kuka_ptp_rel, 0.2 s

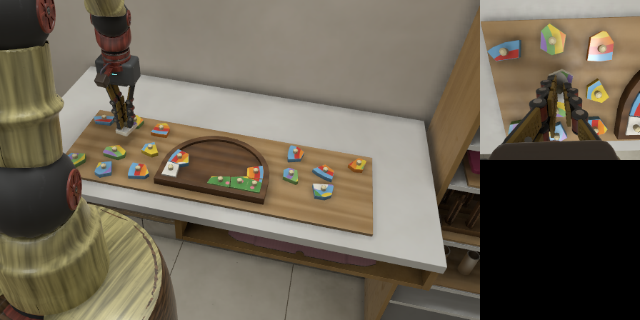R joints -25 16 36 94 0 33 12, 513 228 77, 0 0 -100, 23 -97 0, 9. Torso joints 249. Base. Camera -235 -397 792, 69 28 -67, 42 -91 5

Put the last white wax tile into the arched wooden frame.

PTP_REL {A1 4.02, A2 -3.82, A3 0.32, A4 3.65, A5 0.35, A6 0.23, A7 -6.47}
GRIP(0.0)
